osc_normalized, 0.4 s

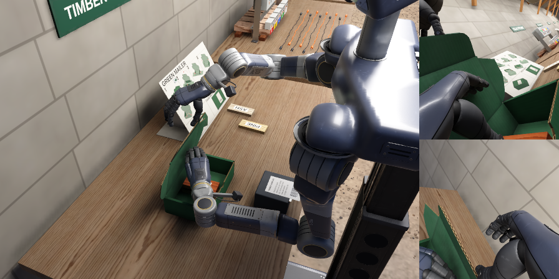R 494 -13 1140, 21 14 -97, 79 55 25, 55, tips 14 13 124, 21 83 125, 4 84 125, -12 84 121, -28 87 109. L 442 -22 957, 38 -66 -64, -31 56 -77, 96, tips 14 9 124, 21 -105 124, 4 -107 126, -12 -107 122, -24 -101 104. Base. Camera 104 761 1767, 28 -72 -63, -93 -36 -1

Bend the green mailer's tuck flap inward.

[-0.115, -0.001, -0.083, 0.085, -0.117, -0.001, -0.26, -0.001, -0.011, -0.006, 0.000, 0.000, 0.000, 0.000, 0.000, 0.000, 0.000, 0.000, 0.000, 0.000, 0.000, 0.000, -0.003, 0.000, 0.001, 0.000, 0.000, 0.000, -1.00, 0.007, 0.000, -0.005, 0.000, 0.000, 0.000, 0.000, 0.000, 0.000, 0.000, 0.000, 0.000, -0.019, -0.010, -0.006, 0.000, 0.000, 0.000]
